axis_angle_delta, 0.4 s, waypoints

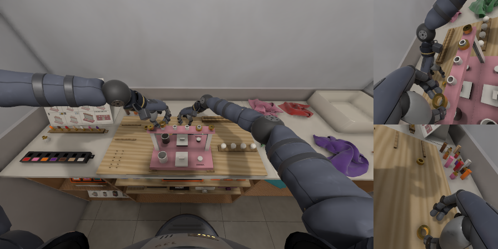R 658 13 876, -11 9 -99, 50 86 2, 35, tips 15 22 124, 24 72 125, 6 72 125, -10 40 66, -21 39 59. L 491 108 1064, 2 -2 -100, -70 71 -3, 22, tips 15 -29 124, 23 -67 125, 6 -65 125, -10 -43 56, -22 -41 51. Base. Head 0 48. Camera 129 1 1456, 67 0 -74, 0 -100 0

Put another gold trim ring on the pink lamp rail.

right position: 0.0 -0.1 0.0; gripper: 3.6; thumb: 0.0 0.0 0.0; middle: 0.0 0.0 0.0; ring: 0.0 0.0 0.0; little: 0.0 0.0 0.0
left position: 0.0 0.1 -0.3; gripper: 0.7; thumb: 0.0 -0.8 -0.2; index: 0.0 0.5 -0.1; middle: 0.1 0.3 -0.1; ring: 0.0 0.0 0.0; little: 0.0 0.0 0.0
base: 0.0 0.0 0.0
